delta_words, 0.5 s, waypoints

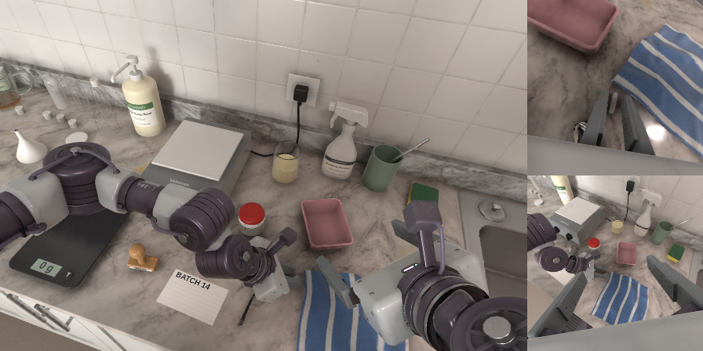R 148 377 214, -14 64 75, 90 -24 37, 104. L 93 654 299, 61 77 20, 31 0 -95, 22. Camera 665, 3 74 67, 100 -4 0

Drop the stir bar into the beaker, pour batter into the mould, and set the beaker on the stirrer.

R right 0 tipaway 0 L right 2 down 7 away 1 tipaway 0 close 22
